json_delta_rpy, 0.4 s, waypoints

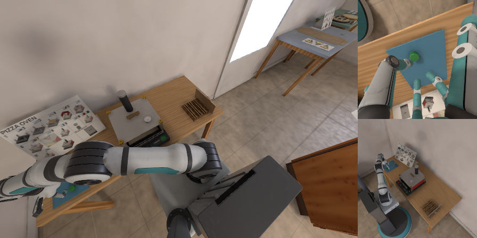R 388 661 97, 15 8 -99, 93 32 17, 41, tips 0 -28 147, 113 -36 130, 17 23 146, -17 23 146, -110 -36 132. Base. Camera 2 153 844, 47 -30 -83, -53 -85 0

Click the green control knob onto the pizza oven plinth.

{"arm": {"position": {"x": -1.2, "y": -0.8, "z": -54.1}, "rotation": {"roll": 0.1, "pitch": -0.1, "yaw": 0.0}, "thumb": {"thumb_x": 0.0, "thumb_y": 0.9, "thumb_z": 0.0}, "index": {"index_x": 0.7, "index_y": -0.2, "index_z": -0.4}, "middle": {"middle_x": 0.1, "middle_y": 0.0, "middle_z": 0.0}, "ring": {"ring_x": 0.0, "ring_y": 0.1, "ring_z": 0.0}, "little": {"little_x": -3.4, "little_y": -1.0, "little_z": -3.5}}, "base": {"forward": 0.1, "left": -0.1, "turn_left": 0.0}}
